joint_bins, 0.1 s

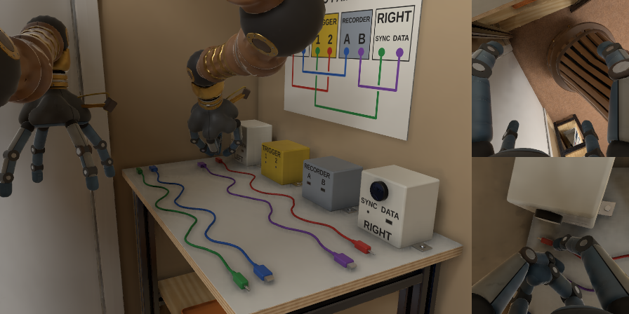R joints 2 52 -85 69 31 -52 -141, 742 248 841, 45 35 -82, -65 -51 -57, 0, tips 0 18 152, 20 0 179, 0 -23 112, -20 0 179. L joints 89 -45 -45 137 -29 -109 36, 313 248 862, -7 -15 -99, 11 -98 14, 195, tips 0 110 179, 110 0 179, 0 -110 179, -110 0 179. Torso joints 464. Base. Camera 1 -575 1127, 68 69 -26, 71 -70 0

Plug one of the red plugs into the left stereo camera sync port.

123 128 130 120 128 132 129 0 128 128 128 128 128 128 128 128 128 128 128 128 128 128 128 128 128 128 128 255 128 128 128 128 128 128 128 128 128 128 128 128 128 128 128 128
